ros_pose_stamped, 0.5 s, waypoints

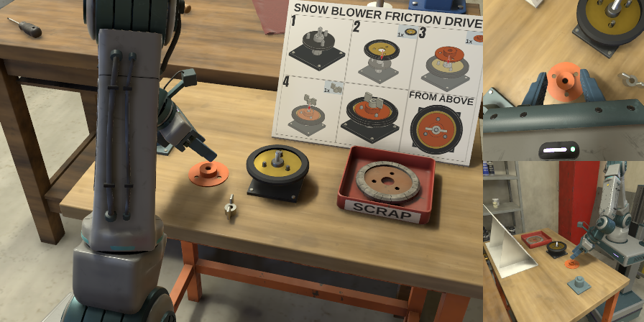R 526 174 70, 50 -36 -79, -58 -81 0, 50. Camera -225 -336 718, 69 39 -60, 48 -88 -2
pose: {position: {x: 0.5261, y: 0.1738, z: 0.0703}, orientation: {x: 0.901, y: -0.290, z: 0.307, w: 0.099}}
gripper: {position: 0.0496}

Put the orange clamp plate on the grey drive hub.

pose: {position: {x: 0.5317, y: 0.1696, z: 0.0216}, orientation: {x: 0.904, y: -0.282, z: 0.307, w: 0.096}}
